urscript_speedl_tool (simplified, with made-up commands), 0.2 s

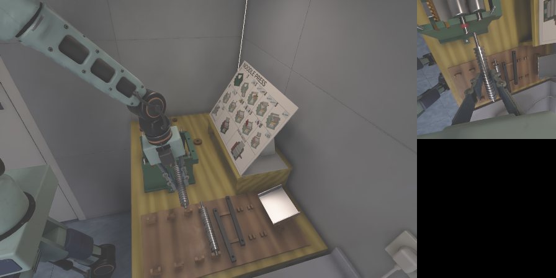R -69 524 454, 22 98 5, 94 -22 27, 24. Base. Camera 700, 3 62 79, 100 -4 0

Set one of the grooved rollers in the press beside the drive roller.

speedl(in_tool([0.216, -0.042, -0.074, -0.48, -0.01, 0.00]), a=5)
rq_move(233)
set_base([0.000, 0.000, 0.00])
